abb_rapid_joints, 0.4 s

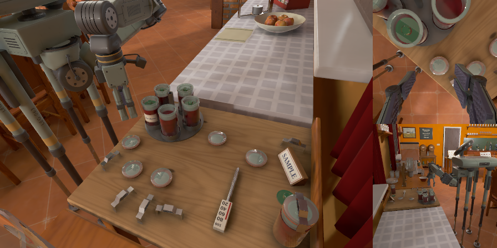R joints -61 111 58 134 -127 -96 56, 497 -71 140, 0 0 -100, 69 -73 0, 65. Torso joints 542. Base. Camera 888 -457 504, -34 67 -66, 91 40 -7
MoveAbsJ [-61.2,110.8,58.1,133.9,-126.7,-96.4,55.8], vmax, fine, tool0;
g_MoveTo 65.3;
Set_torso [541.9];
Set_base [0.0,0.0,0.0];

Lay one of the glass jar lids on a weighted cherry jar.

MoveAbsJ [-56.7,108.6,69.3,140.5,-117.5,-88.0,52.2], vmax, fine, tool0;
g_MoveTo 76.0;
Set_torso [540.7];
Set_base [-0.2,0.1,0.0];
